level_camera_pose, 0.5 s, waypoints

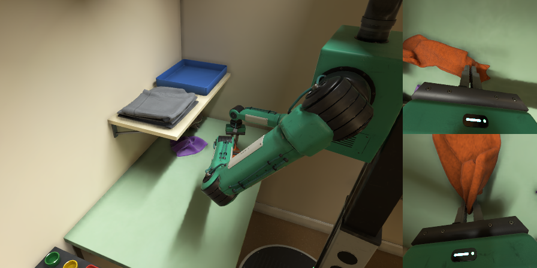R 213 932 1277, 0 100 0, -100 0 0, 14. L 138 892 987, 10 97 23, -36 25 -90, 4. Base. Camera 953, 1 56 83, 100 -2 0
R553733569500600500400500500014 L535723497510597523464525410004 B500500500

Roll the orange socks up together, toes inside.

R553731568500600500400500500088 L534723497510597524464526410006
